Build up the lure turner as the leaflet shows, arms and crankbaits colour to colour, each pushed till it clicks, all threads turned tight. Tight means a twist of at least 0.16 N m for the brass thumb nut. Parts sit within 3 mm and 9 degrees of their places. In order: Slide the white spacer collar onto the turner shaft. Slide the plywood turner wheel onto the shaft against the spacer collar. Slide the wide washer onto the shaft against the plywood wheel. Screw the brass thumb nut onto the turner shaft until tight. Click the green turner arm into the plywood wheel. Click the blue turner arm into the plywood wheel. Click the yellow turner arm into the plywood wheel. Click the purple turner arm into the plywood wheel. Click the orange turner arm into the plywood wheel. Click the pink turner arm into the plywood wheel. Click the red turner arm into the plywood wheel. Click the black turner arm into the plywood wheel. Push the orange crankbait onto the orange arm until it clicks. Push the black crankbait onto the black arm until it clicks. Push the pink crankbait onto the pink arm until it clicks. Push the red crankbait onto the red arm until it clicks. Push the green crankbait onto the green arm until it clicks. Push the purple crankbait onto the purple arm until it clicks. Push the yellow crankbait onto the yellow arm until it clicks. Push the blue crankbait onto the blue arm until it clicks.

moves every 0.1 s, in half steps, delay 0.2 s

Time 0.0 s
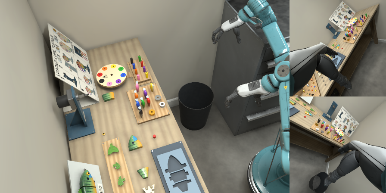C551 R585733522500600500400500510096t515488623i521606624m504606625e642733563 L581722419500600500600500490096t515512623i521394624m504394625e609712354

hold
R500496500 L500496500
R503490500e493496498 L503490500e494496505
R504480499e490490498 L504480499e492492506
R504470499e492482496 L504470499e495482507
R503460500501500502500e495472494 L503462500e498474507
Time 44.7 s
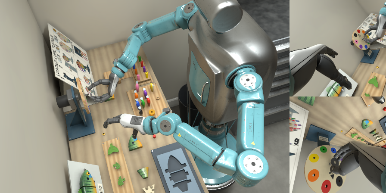C551 R425743459404500471519577439028t515524624i524567625m506566626e482737552 L463727398450586510583551480096t515512623i521394624m504394625e567706346

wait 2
R497500497500498500500
R495502497500496500500
R492502496500496500500
R490502498
R489500496
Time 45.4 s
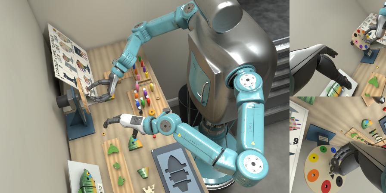C551 R424743458405500469520577439028t515524624i524567625m506566626e482736552 L463727398450586510583551480096t515512623i521394624m504394625e567706346

R489498496
R490498498
R490500498
R490500498
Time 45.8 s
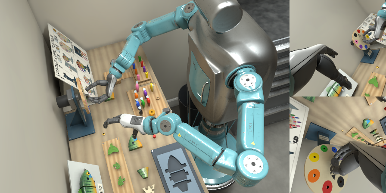C551 R422743457405500468520577439028t515524624i524567625m506566626e482736552 L463727398450586510583551480096t515512623i521394624m504394625e567706346

R490500498
Ri499497499m500496498
hold
R500500500
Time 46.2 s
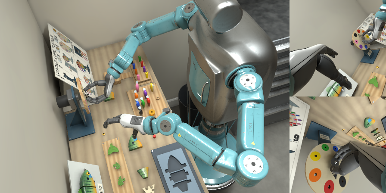C551 R420743457405500468520577439028t515524624i524567625m506566626e481735551 L463727398450586510583551480096t515512623i521394624m504394625e567706346

hold
hold
Rt500503500i500499500m500498500
R503500500t500501500i500500501m500500501
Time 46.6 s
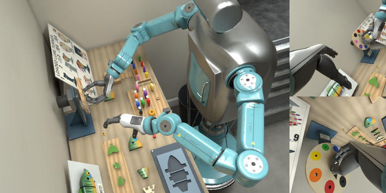C551 R420743457405500469520577439028t515524624i523567625m506566625e481735551 L463727398450586510583551480096t515512623i521394624m504394625e567706346

Rt500499500i500501500m500501500
R503500500t500498500i500502500m500501500
R504500502t500498500i500502499m500502499
R508500504t500497500i500503500m500503500
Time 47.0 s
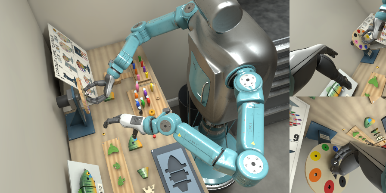C551 R420743457405500468520577439031t515522624i524568626m506567626e481735551 L463727398450586510583551480096t515512623i521394624m504394625e567706346

R521500506t500496500i500506500m500507500
R532500510502500499500t500497500
R538498513512500493500
R538498513521498485500
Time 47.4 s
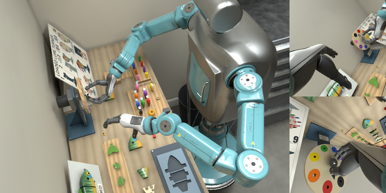C551 R424743458405501468521577439040t515519624i524574625m506573626e482736553 L463727398450586510583551480096t515512623i521394624m504394625e567706346

R543498509532494479500
R546502506538492474500
R551504503543490470500
R556510499544486469500
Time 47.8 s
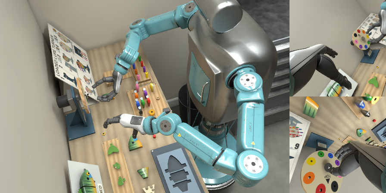C551 R433744460408520467533584457042t515518624i524575625m506575626e478730551 L463727398450586510583551480096t515512623i521394624m504394625e567706346

R559512496546482468500
R560512495546482468500
R560512495543480468500
R560514495542480469500
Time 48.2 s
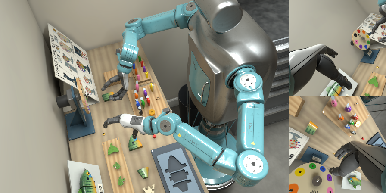C551 R446747460419550469555583490042t515518624i524575625m506575626e474722541 L463727398450586510583551480096t515512623i521394624m504394625e567706346

R559514496540476467500e493472444
R559516493539474466500e493460447
R559516493536472465500e494452451
R557516495535472467500e498454453
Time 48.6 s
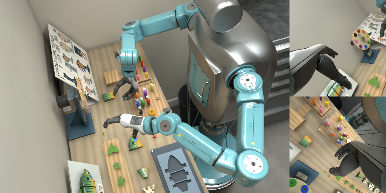C551 R459751459439575475572566523042t515518624i524575625m506575626e472716529 L463727398450586510583551480096t515512623i521394624m504394625e567707346

R557516495532470466500e502460452
R557518495528468465500e505466452
R556520496525468464500e508472452
R552520497525470467500e511476453
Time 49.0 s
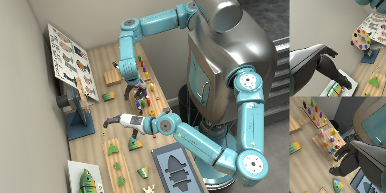C551 R472755458464592484576539552042t515518624i524575625m506575626e472707519 L463727398450586510583551480096t515512623i521394624m504394625e567706346

R547522498522472470500e512480452
R543526499519474472500e513486456
R538530500515478477500e514494466
R534534501511482481500e511510473
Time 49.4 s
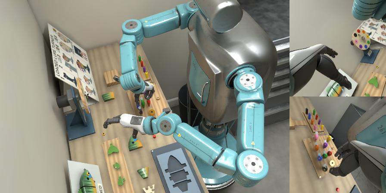C551 R483760458488599494569512572042t515518624i524575625m506575626e475703510 L463727398450586510583551480096t515512623i521394624m504394625e567706346

R525532503507488487500
R517528505504492492500
R510518502502496496500
R506510501
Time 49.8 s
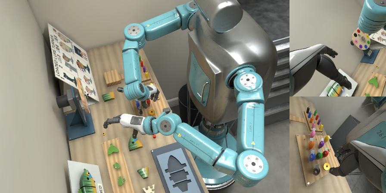C551 R489767459499600500562501579042t515518624i524575625m506575626e477706505 L463727398450586510583551480096t515512623i521394624m504394625e567706346

hold
hold
hold
R500512500
R500526500
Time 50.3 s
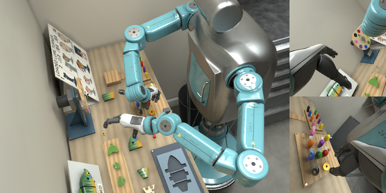C551 R490768459500600500561500579042t515518624i524575625m506575626e477707505 L463727398450586510583551480096t515512623i521394624m504394625e567706346

R501540502
R500544500499498498500
R500546500
R500544500500500500500
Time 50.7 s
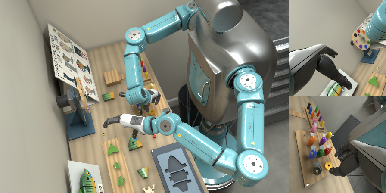C551 R490775459500600500561500579042t515518624i524575625m506575626e478711505 L463727398450586510583551480096t515512623i521394624m504394625e567706346

R500538500
R500532500e507530499
R500524500e507530502
R500518500e506524501
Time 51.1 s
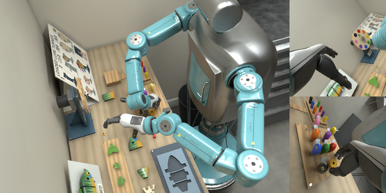C551 R490783459500600500561500579042t515518624i524575625m506575626e479717504 L463727398450586510583551480096t515512623i521394624m504394625e567706346

R500510500
hold
hold
hold
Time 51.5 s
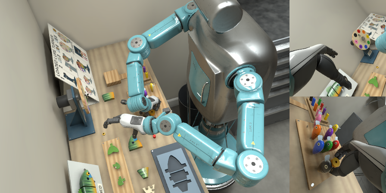C551 R490786459500600500561500579042t515518624i524575625m506575626e480720504 L463727398450586510583551480096t515512623i521394624m504394625e567706346

Rt500506500i500495500m500494500
hold
Rt500506500i500495500m500494500
Rt500505500i500495500m500494500
Rt500504500i500495500m500494500
Rt500499500i500495500m500499499
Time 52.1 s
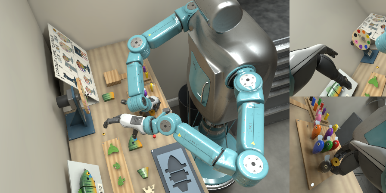C551 R490786459500600500561500579030t515524624i524569625m506568626e480720504 L463727398450586510583551480096t515512623i521394624m504394625e567706346

Ri500494500
Rt501508498i500498499m500496498
Rt501515497i499497499m500493498
Rt501513498i499499499m500494499
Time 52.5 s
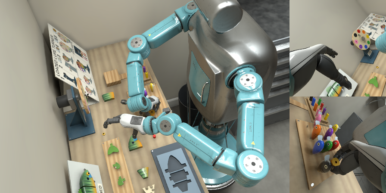C551 R490786459500600500561500579028t515523625i524564626m506567625e480720504 L463727398450586510583551480096t515512623i521394624m504394625e567706346

R500490500t501512498i499496499
R500474500t501512497i499495498m500493498
R499458498498500507500i499494498m500492497
R493444498495500519500e485448510
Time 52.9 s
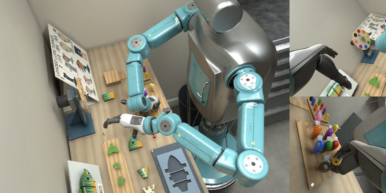C551 R490785459500600500561500579025t515526625i524566626m506566626e479719504 L463727398450586510583551480096t515512623i521394624m504394625e567706346

R487436497491500530500t501514497m500491497e482426512
R480432498487500541500t501516496i499493499e483422514
R470434498485500548500e487430519
R454440501485500551500i499493498m499490496e491436520
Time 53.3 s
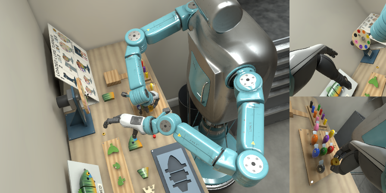C551 R488773459484599495560514579025t515526624i524566625m507566626e476706507 L463727398450586510583551480096t515512623i521394624m504394625e567707346

R441450504483500552500e494444521
R431460507483502552500e495452525
R424466508484502554500
R421468507484500554500
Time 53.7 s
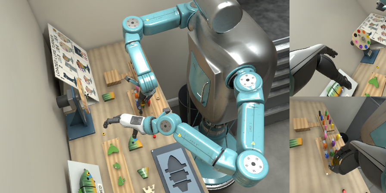C551 R476761459449585484549544575024t515526624i524565625m506565625e474694511 L463727398450586510583551480096t515512623i521394624m504394625e567707346

R421470507484500554500
R419470509483500555500
R421470507484500554500e495494522
R425472506485500551500e495502517
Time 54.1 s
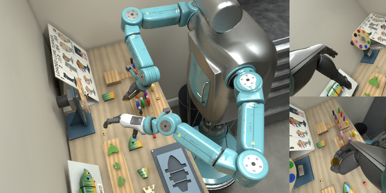C551 R458753460421556476527568569024t515526624i524565625m506565625e474688516 L463727398450586510583551480096t515512623i521394624m504394625e567706346

R427476505487500547500e497498513
R430478503486500543500
R435482499488500536500
R437488495490500529500
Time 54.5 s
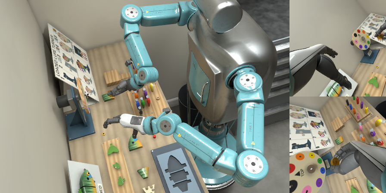C551 R442746461407522471500580561024t515526624i524565625m506565625e473688518 L463727398450586510583551480096t515512623i521394624m504394625e567706346

R445492493494500521500
R457496491497500513500
R474500493499500506500e499514498
R486502496500500503500e498512501
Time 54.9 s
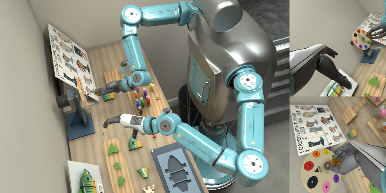C551 R429743460404502471485582555024t515526624i524565625m506565625e473690518 L463727398450586510583551480096t515512623i521394624m504394625e567706346

R494500499e498508501
hold
hold
hold
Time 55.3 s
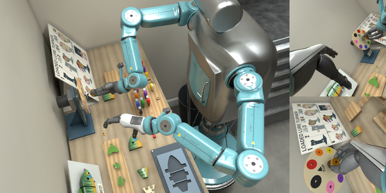C551 R427743459404501471484582555024t515526624i524565625m506565625e473692518 L463727398450586510583551480096t515512623i521394624m504394625e567707346

R500500500
R500500500500498500500
R496500501500494500500
R493500501500490497500e495506519
R490500500
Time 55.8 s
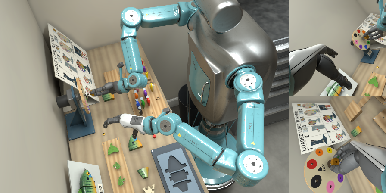C551 R427743459405501470483582555024t515526624i524565625m506565625e473691519 L463727398450586510583551480096t515512623i521394624m504394625e567706346

R490500498e496516511
R489500496
R490500498
R490498498
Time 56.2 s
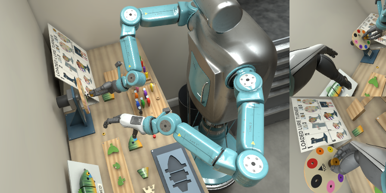C551 R425743458406502466482582554024t515526624i524565625m506565625e472694521 L463727398450586510583551480096t515512623i521394624m504394625e567707345

R490500498
R490500498
R490500498
hold
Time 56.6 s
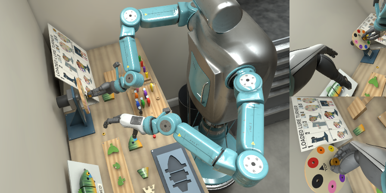C551 R423743458406502466482582554024t515526624i524565625m506565625e472694521 L463727398450586510583551480096t515512623i521394624m504394625e567707345

hold
hold
R497498500471500490500
R500498500442500480500
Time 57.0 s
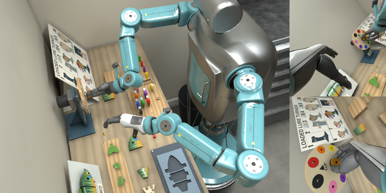C551 R422743458406502466482582554024t515526624i524565625m506565625e472694521 L463727398450586510583551480096t515512623i521394624m504394625e567707345

R500498500429500475500
R500498500427502474500
R500498500427502474500
R500498500433500477500
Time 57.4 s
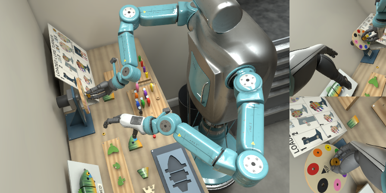C551 R422743458406502466495598519024t514526624i524565625m506565625e470698535 L463727398450586510583551480096t515512623i521394624m504394625e567707345

R498498501457500486500
hold
R500498500
hold
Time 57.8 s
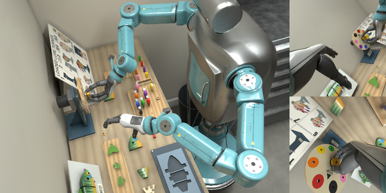C551 R422743458406502466509598481024t514526624i524565625m506566625e471703544 L463727398450586510583551480096t515512623i521394624m504394625e567707345

hold
R500502500t501508498i500497499m500494498
R499506498t500499500i500499500m500499500
R500512497499500498500i500501500m500501500
R502518496t500499500i500502500m500502500
